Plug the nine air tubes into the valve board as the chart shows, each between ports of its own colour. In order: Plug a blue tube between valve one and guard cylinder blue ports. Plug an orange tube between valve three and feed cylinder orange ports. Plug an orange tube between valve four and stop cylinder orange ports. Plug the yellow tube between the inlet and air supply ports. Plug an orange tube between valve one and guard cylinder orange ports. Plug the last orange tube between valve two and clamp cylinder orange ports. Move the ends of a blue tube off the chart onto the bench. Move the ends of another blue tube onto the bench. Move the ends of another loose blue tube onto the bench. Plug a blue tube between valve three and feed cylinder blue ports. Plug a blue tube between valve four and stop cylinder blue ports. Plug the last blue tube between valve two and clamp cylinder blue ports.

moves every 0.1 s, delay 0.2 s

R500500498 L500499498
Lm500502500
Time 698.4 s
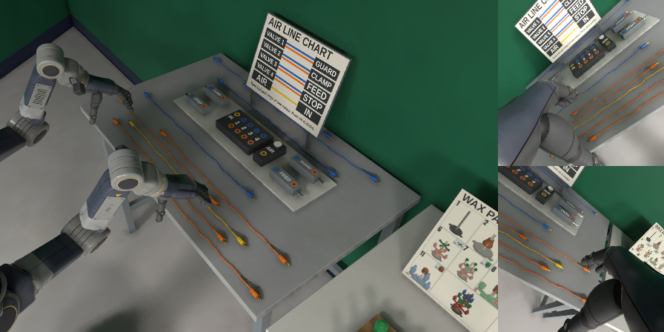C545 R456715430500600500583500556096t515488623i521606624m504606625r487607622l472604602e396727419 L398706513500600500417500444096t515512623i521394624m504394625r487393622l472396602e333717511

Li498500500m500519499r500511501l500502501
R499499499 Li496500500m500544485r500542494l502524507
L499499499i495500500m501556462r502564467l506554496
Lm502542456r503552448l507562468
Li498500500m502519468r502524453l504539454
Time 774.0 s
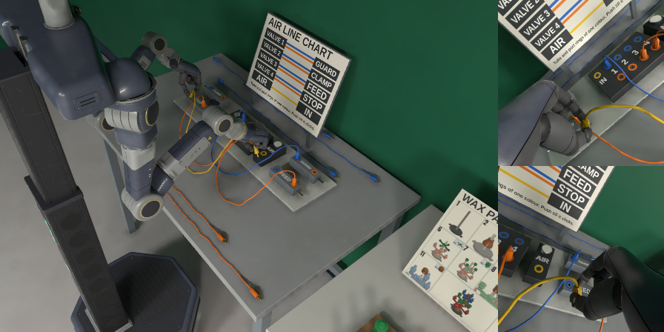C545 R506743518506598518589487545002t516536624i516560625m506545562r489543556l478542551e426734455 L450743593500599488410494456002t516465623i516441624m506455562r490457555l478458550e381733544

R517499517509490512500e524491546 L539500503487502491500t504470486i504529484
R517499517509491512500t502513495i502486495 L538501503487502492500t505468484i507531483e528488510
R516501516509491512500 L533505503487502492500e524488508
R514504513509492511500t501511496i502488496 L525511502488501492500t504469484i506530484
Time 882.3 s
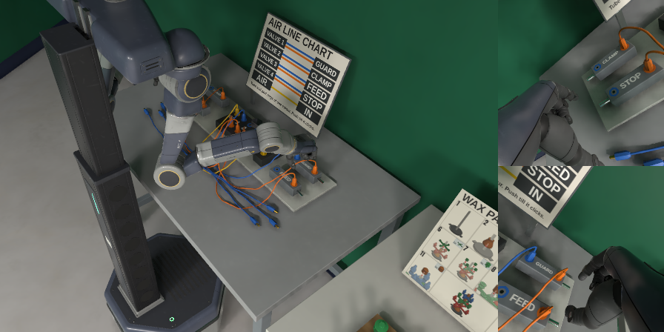C545 R544743507518597514578477559024t515519624i515572626m506543574r490540566l479539560e445729478 L421753632500600500420500440072t515512623i515395624m506456574r490460566l479461559e375725549

R509493509503501496500t500499500i500498500
R503497504t500504499i500495499
R500499500501500499500t501517496i502485496m500500498r500500498l500500498
Rt500503500i499500500m500500501r499500500l501500500
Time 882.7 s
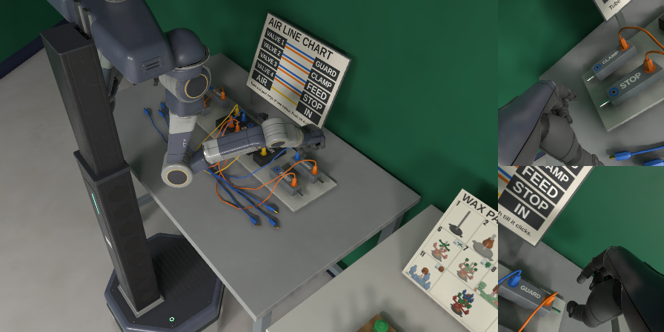C545 R549740512524595518576470557019t515522624i516568625m506543574r490540566l479539560e448729480 L421753632500600500420500440072t515512623i515395624m506456574r490460566l479461559e375725549

Ri499504501m500500501r500500501
Rt499492502r500500501l500500501
hold
B494499500
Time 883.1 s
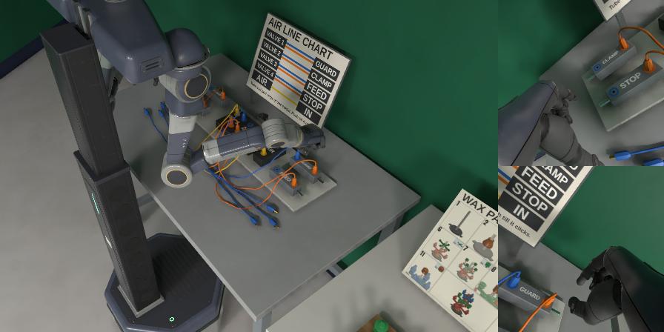C545 R549739512525595519576469557012t515528624i515566625m506543575r490540566l479539559e448729480 L421753632500600500420500440072t515512623i515395624m506456574r490460566l479461559e375725549

Ri500501500 B482497500
L497499497500500500500 B467494500
L495497495 B455492500
B448491500
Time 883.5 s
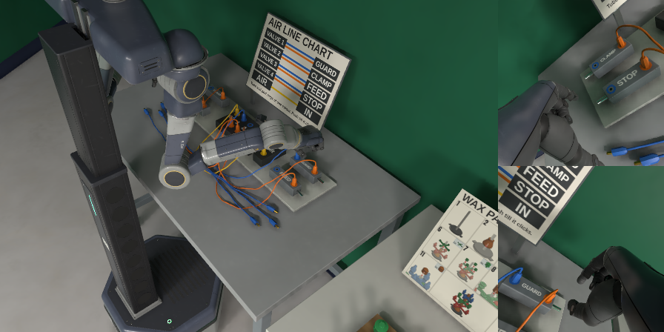C545 R545740507524595518576470557016t515525624i515568625m506543575r490540566l478539560e442729474 L417754627499600499420499440072t515512623i515395624m506456574r490460566l479461559e370725543

B448491500
B453492501
B464494501
B479497500
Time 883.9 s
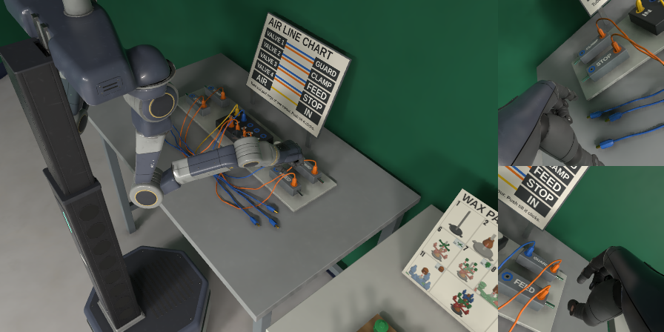C545 R527739488525595519576468557016t515525624i515568625m506543575r490540566l478539560e427729458 L399753609500600500420500440072t515512623i515395624m506456574r490460566l479461559e355725527

R503502505
hold
hold
hold
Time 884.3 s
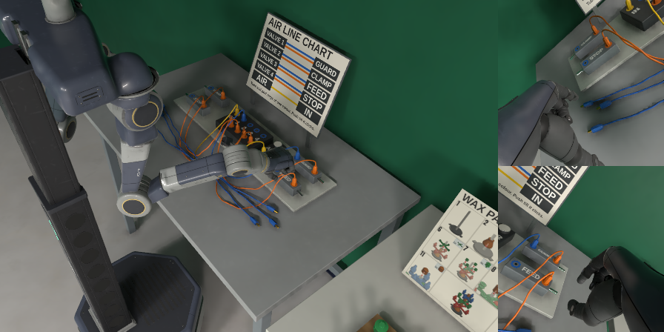C545 R523739485525595519576468557016t515525624i515568625m506543575r490540566l478539560e423729454 L396753605500600500420500440072t515512623i515395624m506456574r490460566l479461559e351725523

hold
hold
hold
hold
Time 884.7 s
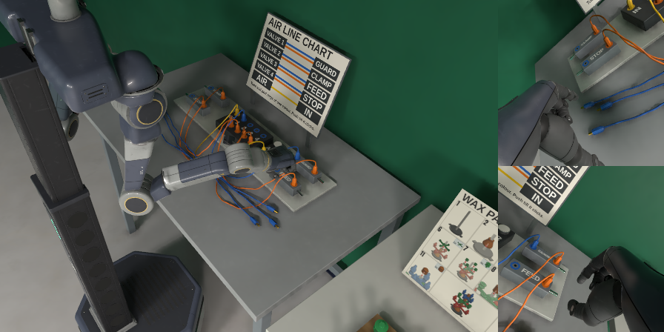C545 R524739486525595519576469557016t515525624i515568625m506543575r490540566l478539560e423729454 L396753606500600500420500440072t515512623i515395624m506456574r490460566l479461559e351725524

hold
hold
Lt500498501i500501500
R498502499498500499500 L501499502502500501500t500486501i500509501
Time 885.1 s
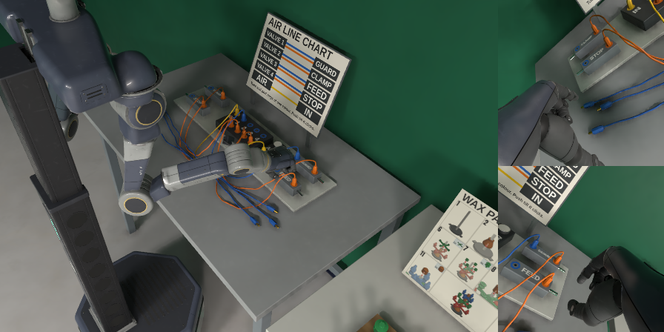C545 R524740486525595519576469557016t515525624i515568625m506543575r490540566l478539560e423729454 L396753606500600500420500440072t515512623i515395624m506456574r490460566l479461559e351725523

R497505500495500497500 L505498505505500503500t500483501i500511501
R496510501491499495500 L511496509508500506500i500515501
R495514501488499493500 L516495514510500508500t500489500i500514500
R494516502486499492500 L518495517512500510500t500486500i500513500
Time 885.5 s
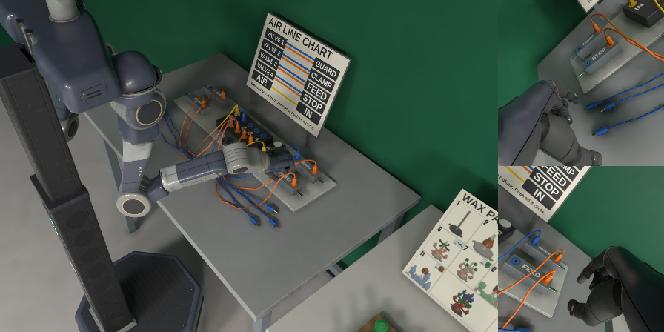C545 R524741486527595514575470559016t515525624i515568625m506543575r490540566l478539560e422729452 L398753608496600505420500440052t515498624i515405625m506456574r490460566l479461559e351725524

R494517501485499492500 L518495517513500510500t500486500i500512500
R494518501485499492500 L518496516514500510500t500488500i500512500
R493518501485499492500 L516500514514500510500t500491500i500512500
R493518502485498492500 L512507510513500510500t500499500i500503500
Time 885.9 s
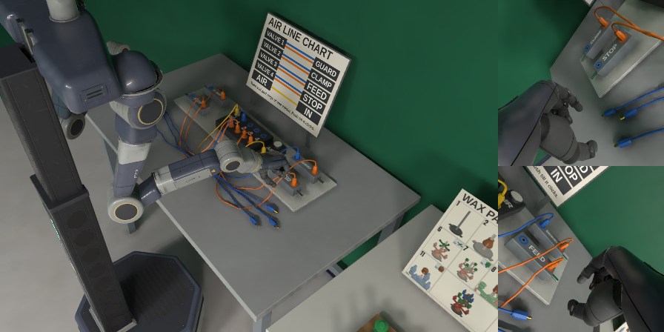C545 R522749486538592493571476566016t515525624i515568625m506543575r490540566l478539560e416727446 L406751616482596523420500440029t515483624i515421625m506456574r490460566l479461559e354727529

R494518502485498492500 L509514507513500510500t501487497i501515497m500500498r500500498l500500499
R494518501485499492500 L507519504514500510500t500497500i499503500m500500501r499500500l501500500
R494518500485499491500 L505521503514500510500t500500501i499500500m500500501
R494518500485499491500 L504522502513500510500t501490498i501509498m500500499r500500499l500500499
